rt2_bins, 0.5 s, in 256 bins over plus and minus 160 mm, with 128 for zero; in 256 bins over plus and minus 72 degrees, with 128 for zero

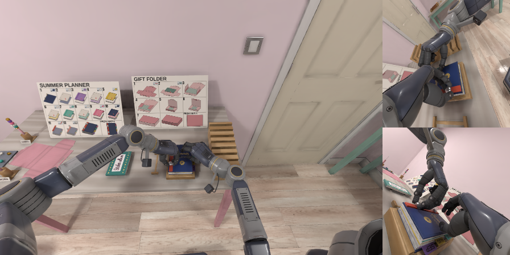R 538 -19 77, 55 55 -63, 45 45 77, 24, tips 15 28 124, 24 66 126, 6 66 125, -10 40 66, -21 39 60. L 499 54 68, 0 1 -100, -27 96 1, 10, tips 18 -34 124, 25 -59 125, 7 -59 125, -10 -43 56, -22 -42 50. Base. Camera 113 -6 664, 71 -6 -70, -8 -100 0

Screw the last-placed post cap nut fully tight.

0 128 128 128 128 128 128 160 128 128 128 128 128 128 128 128 128 128 128 128 128 128 128 128 128 129 127 128 94 255 126 130 129 128 127 129 128 128 128 128 128 128 128 128 128 128 128 128
